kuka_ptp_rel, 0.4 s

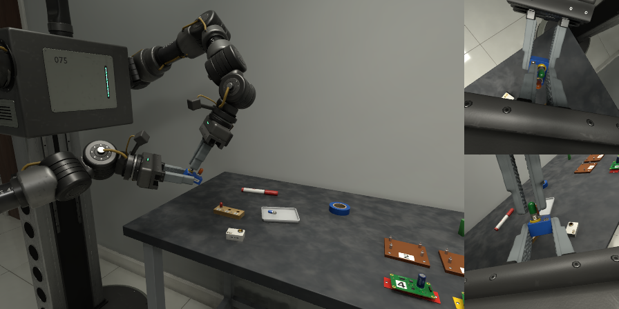R joints 32 31 -62 123 -3 -43 -128, 511 -4 981, 68 68 -28, 68 -73 -12, 29. L joints 111 -1 -136 74 -29 60 -133, 524 9 1016, -44 -27 -86, -67 74 10, 14. Torso joints 768. Camera 920 -537 1206, -45 86 -24, 88 47 1

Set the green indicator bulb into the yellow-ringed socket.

R: PTP_REL {A1 0.02, A2 0.02, A3 0.01, A4 -0.04, A5 -0.04, A6 0.06, A7 0.07}
R: GRIP(0.1)
L: PTP_REL {A1 -0.53, A2 0.18, A3 2.33, A4 -2.13, A5 -6.03, A6 1.19, A7 11.83}
